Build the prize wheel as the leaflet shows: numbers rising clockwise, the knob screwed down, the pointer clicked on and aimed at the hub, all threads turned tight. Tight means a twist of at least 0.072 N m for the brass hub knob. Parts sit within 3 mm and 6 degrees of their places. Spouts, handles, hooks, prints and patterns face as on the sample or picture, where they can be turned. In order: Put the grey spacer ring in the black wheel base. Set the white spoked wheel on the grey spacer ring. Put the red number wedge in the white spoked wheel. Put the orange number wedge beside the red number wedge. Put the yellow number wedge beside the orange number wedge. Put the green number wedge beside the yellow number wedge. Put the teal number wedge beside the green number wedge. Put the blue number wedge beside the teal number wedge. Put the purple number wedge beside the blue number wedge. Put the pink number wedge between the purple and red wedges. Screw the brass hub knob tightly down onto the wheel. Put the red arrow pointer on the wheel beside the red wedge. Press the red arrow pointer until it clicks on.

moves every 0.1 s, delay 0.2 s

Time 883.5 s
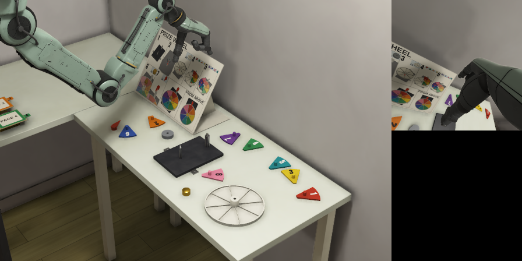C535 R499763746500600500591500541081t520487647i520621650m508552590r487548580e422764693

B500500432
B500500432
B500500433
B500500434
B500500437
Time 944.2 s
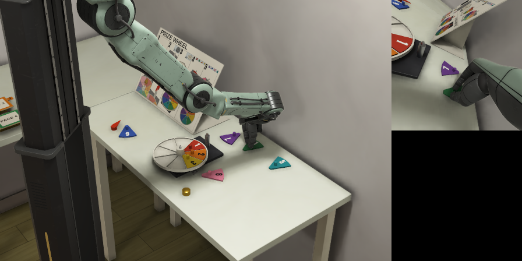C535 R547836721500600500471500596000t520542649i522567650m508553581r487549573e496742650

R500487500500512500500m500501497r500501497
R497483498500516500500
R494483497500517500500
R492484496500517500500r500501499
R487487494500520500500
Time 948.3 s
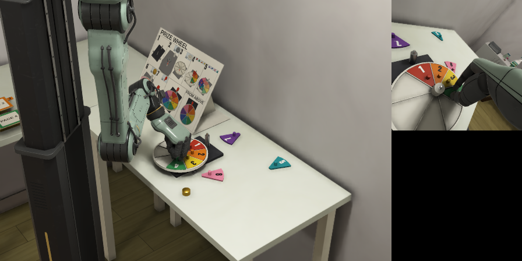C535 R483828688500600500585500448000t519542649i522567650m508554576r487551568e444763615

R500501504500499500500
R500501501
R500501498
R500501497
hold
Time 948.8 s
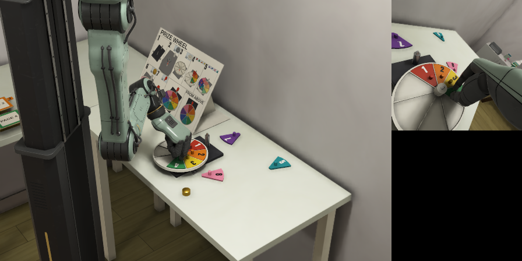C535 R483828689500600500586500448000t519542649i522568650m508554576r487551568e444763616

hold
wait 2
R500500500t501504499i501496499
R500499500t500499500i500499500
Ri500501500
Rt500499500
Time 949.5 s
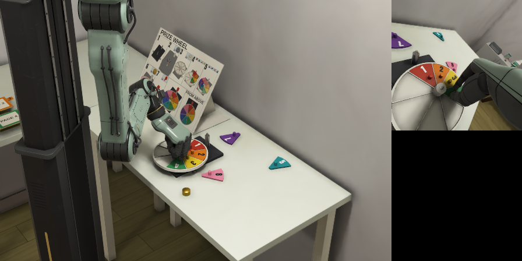C535 R483828689500600500586500448000t520542649i522568651m508554576r487551568e444763616

Ri500501500
R500499500t500499500i500501500
R500491500t500495500i499505500m500500501r500500501
R504484500t500493500i499508499m500501504r500498505
R520487501500499500500t500495500m500500506r500499506
R537494502t500499500i499504500m500496507r500499506
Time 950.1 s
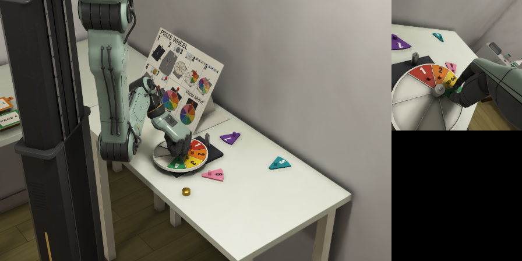C535 R483826689500600500586500448004t519539649i522570651m508554576r487551568e444763616

R549499503i500501500m500498507r500499506
R555503503m499501504r500499505
R557505503m499502504r500499504
R557505503500499499500m500500503
R557505503m500500502
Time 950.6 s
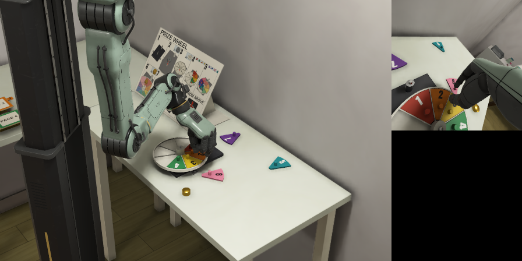C535 R507824690499600500586501449011t519535649i521577650m508553586r487549578e446763621

R557506503m500500502r500500501
R557506503
R557505503500499499500
R557504503
R556505503
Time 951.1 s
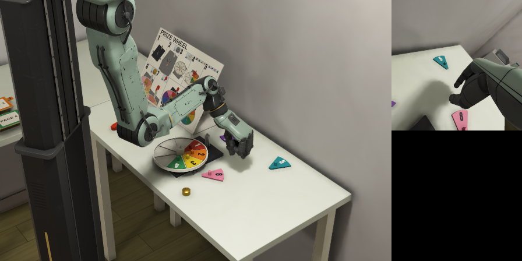C535 R538827691499600500587501450010t519535649i521577650m508553590r487549580e456761633

R552505503
R546504502
R532506502501499499500
R518508501
R507505500
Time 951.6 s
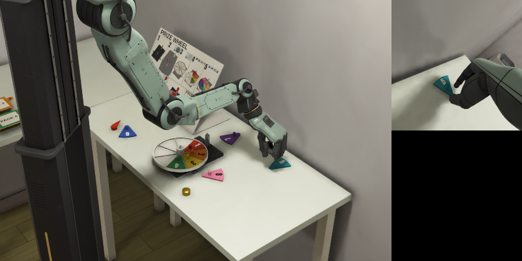C535 R563829692499600499587501451010t519535649i521577650m508553590r487549580e475754645

R502501500
R500500501500500499500
hold
R500500500
hold
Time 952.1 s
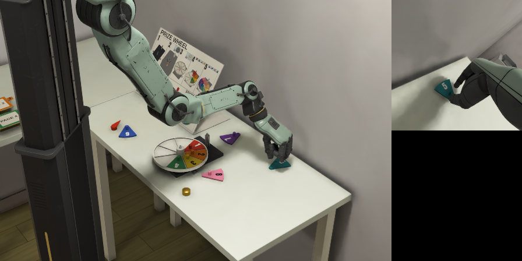C535 R568832693500600500587500451010t519535649i521577650m508553590r487549580e479752647

hold
R500505499t500504500i500497500
R500509499t500506500i500496500
R501510500t500506500i500496500
R501508500t500506500i500496500
R500505500t500505500i500496500
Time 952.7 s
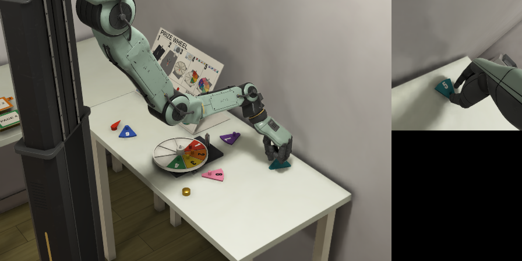C535 R568833692500600500587500451008t519537649i521576650m508553590r487549580e479751648

Rt500505500i501496500
Rt500501500i500499500
Rt501505498i501496498m500500499r500500499
Rt501508497i501492497m500499496r500500496
hold
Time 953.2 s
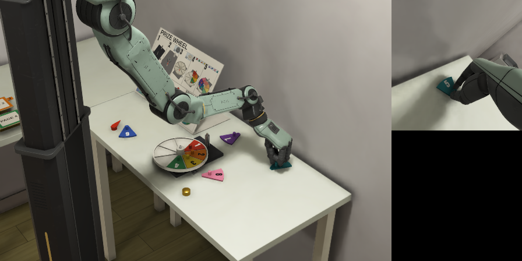C535 R568836692500600500587500451000t519544649i521571651m508553590r487549580e480751648

Rm500500496r500500496
Rm500500496r500500497
Rm500500496r500500497
Rm500500496r500500497
R500499500500499500500m500500496r500501497
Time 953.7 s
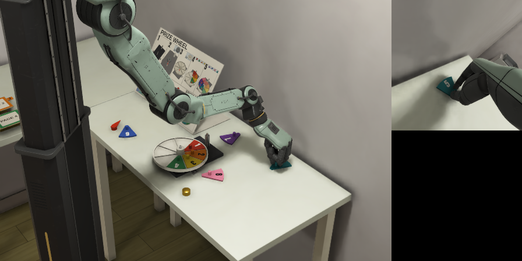C535 R568836692500600500587500451000t520545649i521570650m508553585r487549575e480751648

R500493500500494500500
R500486500500487500500m500500496r500501497
R497479499500481500500
R493477499500476500500m500501497r500501497
R486479500501473500500
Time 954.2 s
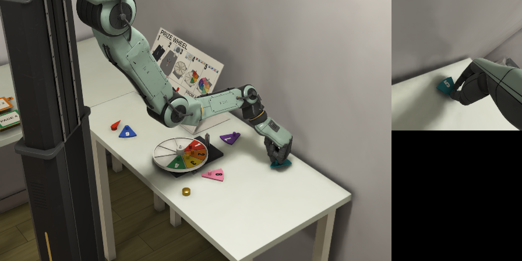C535 R568834693500600500590500457000t520545649i521570650m508553580r487550571e477753645

R479483500501472500500
R471489500500471500500
R465494500500471500500
R462496499501471500500
R461496499501471500500
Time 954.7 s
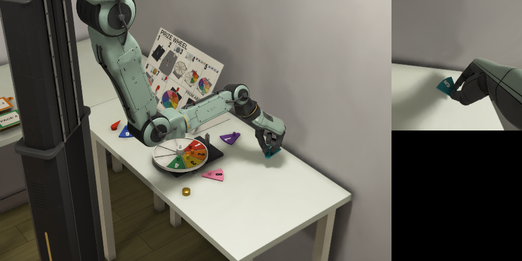C535 R559823692500600499600500510000t520545649i521570650m508554576r487551568e463760631

R460497500500470501500
R460497500500470501500
R461497500501471501500
R461497500501471501500
R460497500500470501500
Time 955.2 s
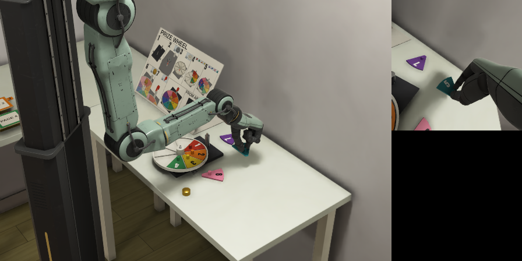C535 R538820692501600499579500561000t520545649i521570650m508554576r487551568e448763618

R460497500500471502500
R461497500500471502500
R461497500500470502500
R461497500500470501500
R460497500500471501500
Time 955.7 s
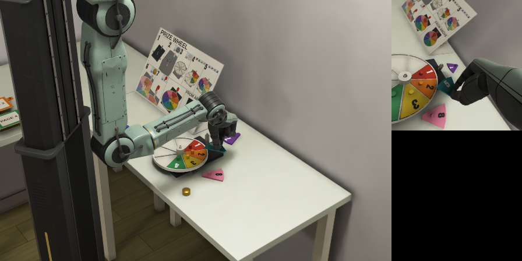C535 R518818692501600500540499592000t520545649i521570650m508554576r487551568e440763613

R460497500499471502500
R460497500499470502500
R461497500500470502500
R461497500500471502500
R464501500499471502500
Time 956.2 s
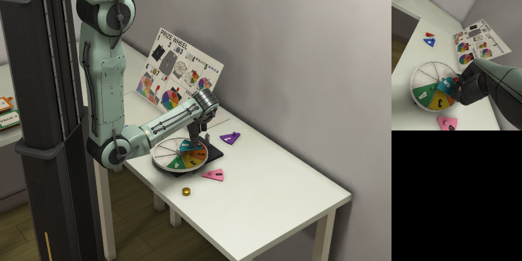C535 R497816692502600500485500599000t520545649i521570650m508554576r487551568e438763611

R469506500499470502500
R478514500499471502500
R486522500499472501500
R493523500499478501500
R498519500499485501500
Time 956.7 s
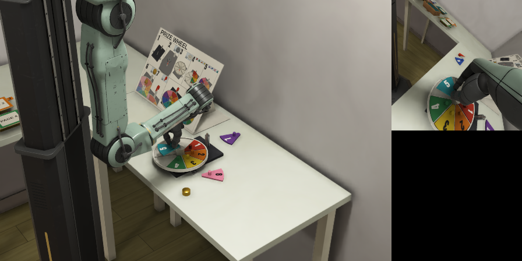C535 R477818692501600501431500572000t520545649i521570650m508554576r487551568e441763613

R500511499500491501500
hold
hold
hold
hold
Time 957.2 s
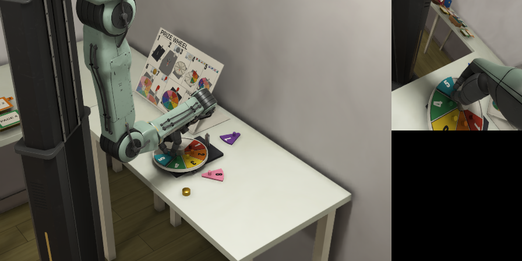C535 R476826692500600500414500552000t520545649i521570650m508554576r487551568e446763618

R499502501
R498505501500501500500
R499505500
R500504500
R502502501
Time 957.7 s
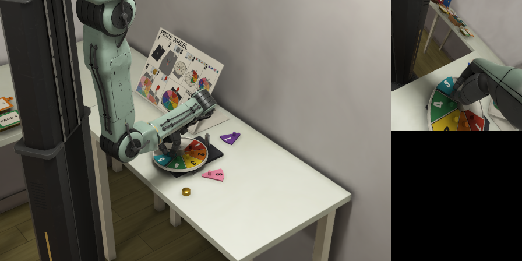C535 R475827693500600500415500552000t520545649i521570650m508554576r487551568e446763618

R503501502
R504501503
R504501503500499500500
R502501500500498500500
R499500498500498500500
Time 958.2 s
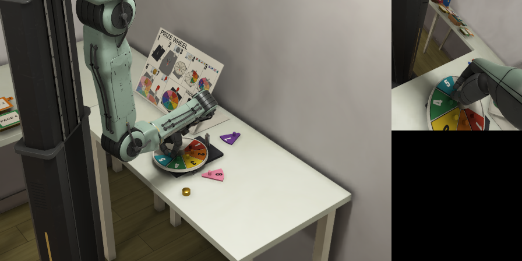C535 R477828693500600500415500552000t520545649i521570650m508554576r487551568e447763619

R498500498
hold
hold
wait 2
R500499500t501503499i501496499
Rt500499500i500499500
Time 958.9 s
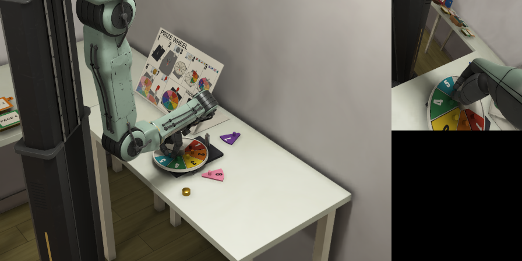C535 R476828693500600500414500551000t520545649i521570650m508554576r487551568e447763619

R500499500i500501500
hold
Rt500499500i500501500
R500499500i500502500
R500491500t500495500i499505500m500500501r500500501
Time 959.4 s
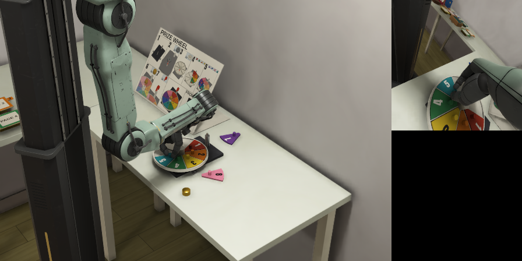C535 R476828693500600500414500551000t520543649i521572650m508554576r487551568e447763619

R498485502t500493500i499506500m500499506r500498506
R488487514500499500500i499504500m500499505r500499506
R477493528500498500500i500501500m500499509r500499507
R471500537500498500500i500499500r500499506
R468505541500498500500m500500506r500499505
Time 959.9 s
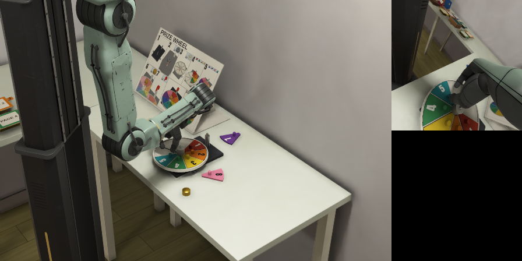C535 R473823697500600500413500550010t519536649i521578650m508552581r487549573e447763620

R466506544
R465506543501499501500m500500503r500500502
R466506543501498501500
R466506543501498501500
R466506544501498501500
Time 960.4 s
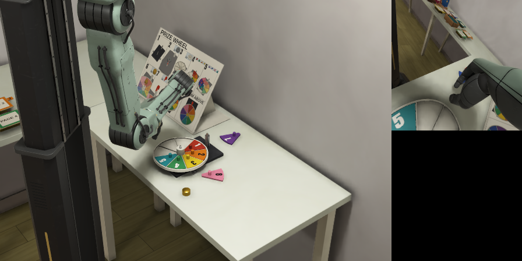C535 R455826720501600499412501547010t519536649i521577650m508552589r487548579e450762630

R466507543
R469506539501499500500
R473505534501498500500
R481506524
R489508513
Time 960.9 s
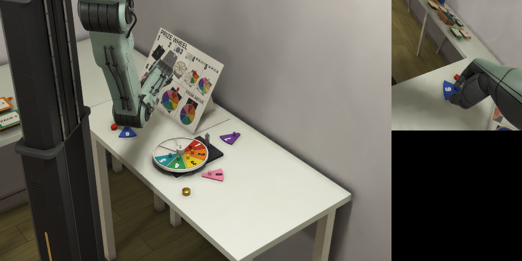C535 R437829743501600499410501543010t519536649i521577650m508552590r487548580e451757650

R496506505
hold
R500500500
hold
hold
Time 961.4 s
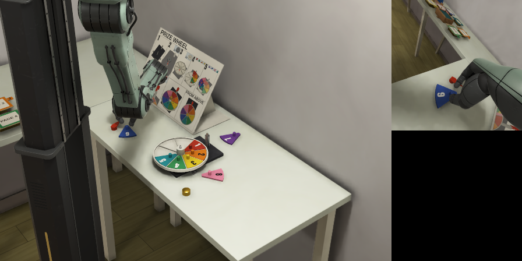C535 R433832748500600499410501543010t519536649i521577650m508552590r487548580e450754657

R500505500t500504500i500497500
R500509500t500505500i500496500
R500510500t500505500i500496500
R500509500t500505500i501495500
R500505500t500505500i501495500
Rt500505500i501495500
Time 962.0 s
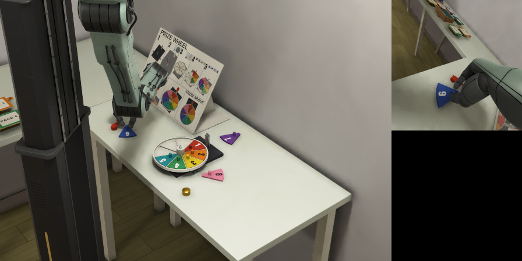C535 R433835748500600499410500543004t519540649i521573650m508552590r487548580e450754658

R500500500t500501500i500499500
Rt500504498i500496498m500500499r500500499
Rt501507497i501493497m500499496r500500496
hold
Rt501507498i501493498m500500496r500500496
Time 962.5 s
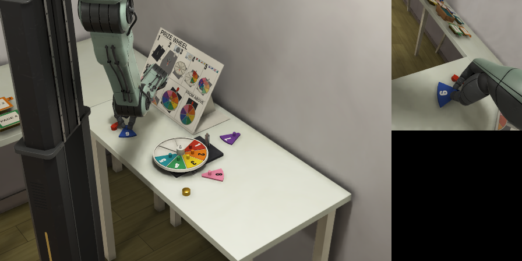C535 R433836748500600500410500543000t519543649i522570650m508552589r487548580e450753659

Rm500500496r500500497
Rm500500496r500500497
Rm500500496r500500497
R500499500500501500500m500500496r500501497
R500493500500506500500
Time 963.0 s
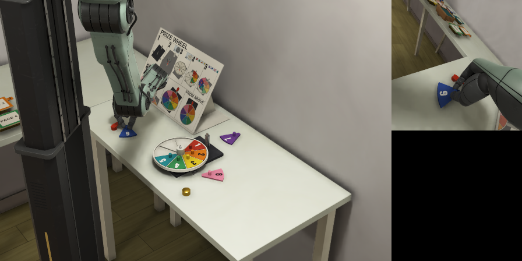C535 R433836748500600500410500543000t520544648i522569650m508552583r487548574e450753659

R501486498500512500500m500500496r500501497
R505482494500518500500
R509481488501524500500
R516486480501527500500m500502499r500501498
R522492473500528500500
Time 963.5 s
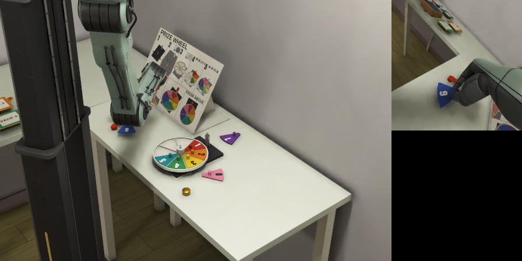C535 R435830747500600500421500561000t520544648i522569650m508552577r487550569e449757651

R526495471500528500500
R527496470500528500500m500501499r500501499
R526497470500528500500
R526497470500528499500
R526496470499528499500
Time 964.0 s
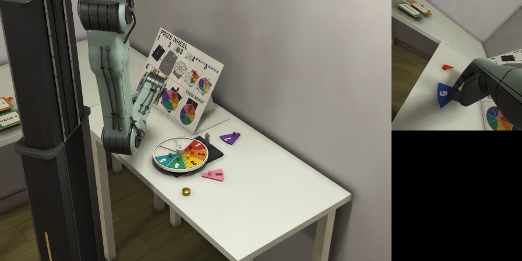C535 R447826732499600500463500593000t520544648i522569650m508554576r487551567e446763624

R527496469499528499500
R527497470500528499500
R526497470500528499500
R526496470499528499500
R526497470499528499500
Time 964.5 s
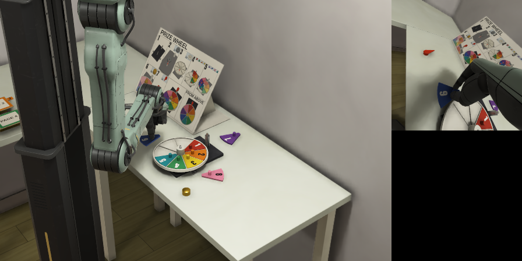C535 R461823715499600501516500599000t520544648i522569650m508554576r487551567e440762603

R522502475499528499500
R517506481499526499500
R509509490500521499500
R503511497500516499500
R501507500499509499500
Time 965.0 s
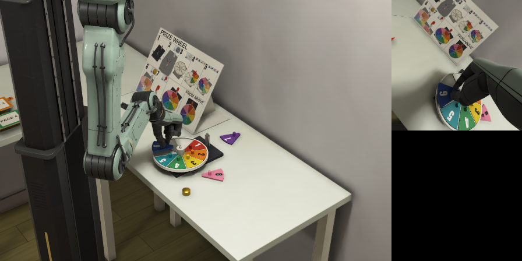C535 R472823702499600501562500579000t520544648i522569650m508554576r487551567e438760592

hold
hold
hold
hold
R500503500500499500500
R500506501
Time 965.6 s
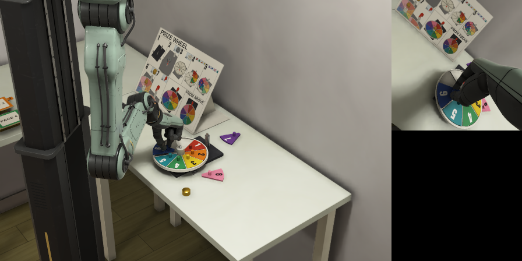C535 R473826702500600500570500571000t520544648i522569650m508554576r487551567e440761592

R500506500500499500500
R501504500
R502502499
R504501499
R505502499
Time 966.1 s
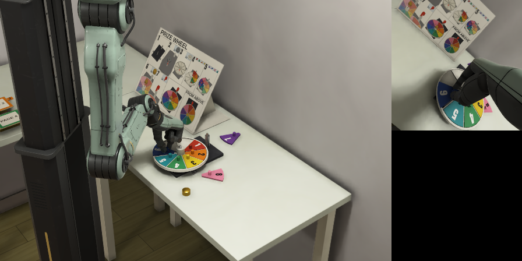C535 R473828702500600500569500572000t520544648i522569650m508554576r487551567e439761593

R505502499500499500500
R501501499
R497500500500498500500
hold
R499500500
